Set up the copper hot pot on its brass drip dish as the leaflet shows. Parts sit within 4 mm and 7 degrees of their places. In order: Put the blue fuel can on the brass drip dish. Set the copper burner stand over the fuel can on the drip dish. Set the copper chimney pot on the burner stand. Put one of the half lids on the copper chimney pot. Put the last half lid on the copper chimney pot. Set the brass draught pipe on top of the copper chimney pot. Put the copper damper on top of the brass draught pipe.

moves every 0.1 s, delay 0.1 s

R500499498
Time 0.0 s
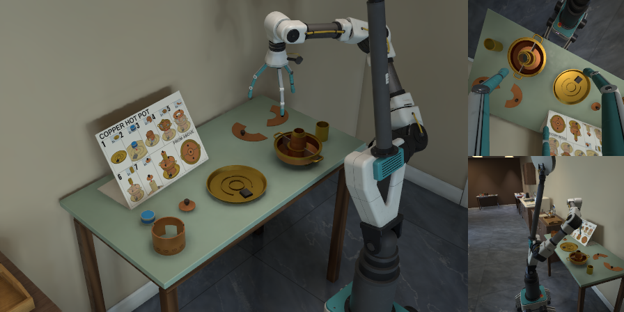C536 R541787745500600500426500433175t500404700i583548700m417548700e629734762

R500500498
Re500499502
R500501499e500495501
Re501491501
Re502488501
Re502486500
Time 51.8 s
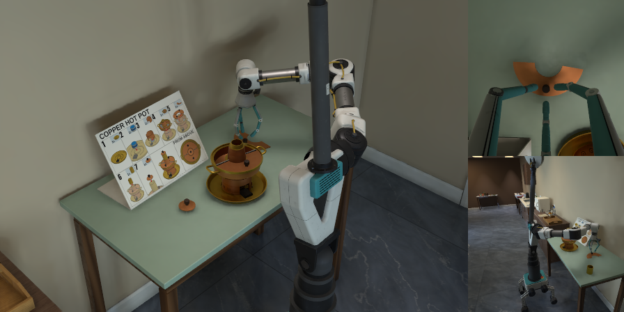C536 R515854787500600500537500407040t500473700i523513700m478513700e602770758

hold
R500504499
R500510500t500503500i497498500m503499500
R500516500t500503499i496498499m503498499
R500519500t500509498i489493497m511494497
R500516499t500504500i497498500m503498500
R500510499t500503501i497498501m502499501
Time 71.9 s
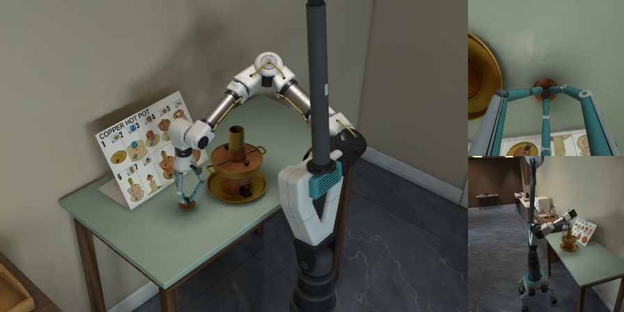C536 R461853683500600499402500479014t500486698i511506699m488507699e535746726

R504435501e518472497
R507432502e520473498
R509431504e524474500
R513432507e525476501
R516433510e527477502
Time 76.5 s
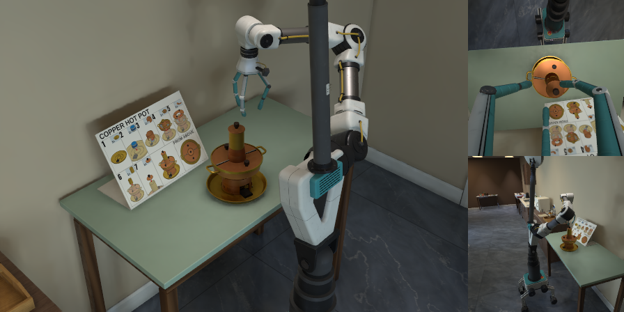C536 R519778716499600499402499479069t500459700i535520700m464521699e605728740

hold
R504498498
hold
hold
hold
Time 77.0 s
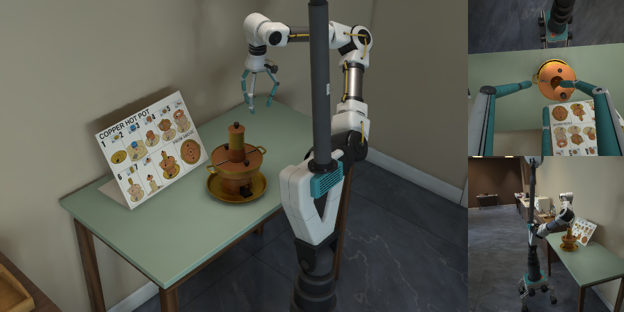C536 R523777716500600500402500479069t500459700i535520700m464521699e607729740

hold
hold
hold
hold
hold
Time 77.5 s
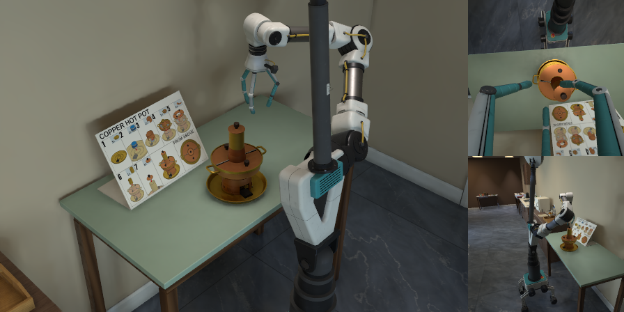C536 R523777716500600500402500479069t500459700i535520700m464521699e607729740

done
